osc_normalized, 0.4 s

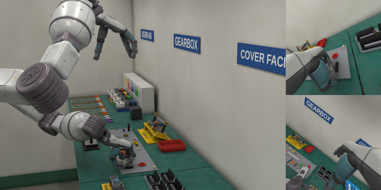R 630 -289 540, 0 0 -100, 100 0 0, 119, tips 21 -14 152, 30 130 154, 6 130 155. L 684 -178 14, 8 1 -100, -95 -29 -8, 0, tips 24 -43 132, 27 -71 135, 9 -55 87. Base. Camera 266 -1655 691, 32 92 -22, 94 -34 -2

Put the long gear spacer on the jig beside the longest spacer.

[0.000, 0.000, 0.000, 0.000, 0.000, 0.000, -1.00, 0.000, 0.000, 0.000, 0.000, 0.000, 0.000, 0.000, 0.000, 0.000, -0.030, 0.150, 0.192, -0.001, -0.001, -0.115, 1.00, 0.000, 0.000, 0.000, 0.000, 0.000, 0.000, 0.000, 0.000, -0.023, 0.000, 0.000, 0.000]
